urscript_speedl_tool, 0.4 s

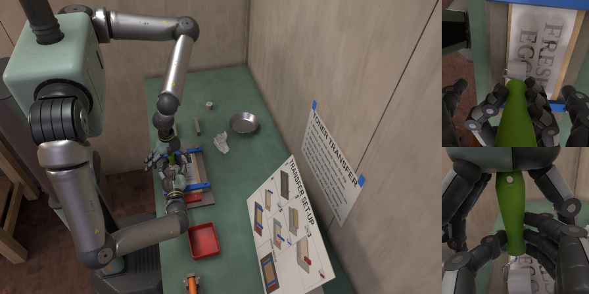R -217 986 810, -17 -5 98, 99 0 17, 15, tips 0 -17 144, 23 16 146, 0 16 146, -23 17 146. L -218 996 812, 0 100 -1, 98 1 21, 120, tips 0 69 145, 23 -101 131, 0 -68 147, -23 -102 129. Base. Camera 1108, -2 74 67, 100 2 0

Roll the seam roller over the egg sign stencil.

speedl(in_tool([0.007, 0.002, -0.102, 0.00, 0.00, 0.00]), a=5) # right
rq_move(255) # right
set_thumb([0.000, 0.000, 0.000]) # right
set_index([0.000, 0.000, 0.000]) # right
set_middle([0.000, 0.000, 0.000]) # right
set_ring([0.000, 0.000, 0.000]) # right
speedl(in_tool([-0.102, -0.001, 0.001, 0.00, 0.00, 0.00]), a=5) # left
rq_move(13) # left
set_thumb([0.000, 0.000, 0.000]) # left
set_index([0.000, 0.000, 0.000]) # left
set_middle([0.000, 0.000, 0.000]) # left
set_ring([0.000, 0.000, 0.000]) # left
set_base([0.000, 0.000, 0.000])
